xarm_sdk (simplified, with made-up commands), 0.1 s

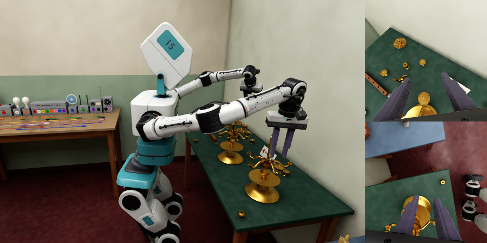R 569 -311 356, 0 8 -100, -99 11 1, 32. L 624 319 399, 31 50 -81, 84 -54 -1, 68. Base. Camera 236 -1053 741, -5 94 -34, 100 6 2
right.set_servo_cartesian([568.8, -310.6, 356.3, 179.5, 4.5, -96.4])
right.set_gripper_position(213)
left.set_servo_cartesian([623.8, 318.5, 398.9, -179.3, -36.0, 56.9])
left.set_gripper_position(449)
base.move(0.0, 0.0, 0.0)

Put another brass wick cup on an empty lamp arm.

right.set_servo_cartesian([568.8, -310.6, 356.1, 179.5, 4.5, -96.4])
left.set_servo_cartesian([608.1, 370.3, 387.2, -179.3, -36.0, 64.3])
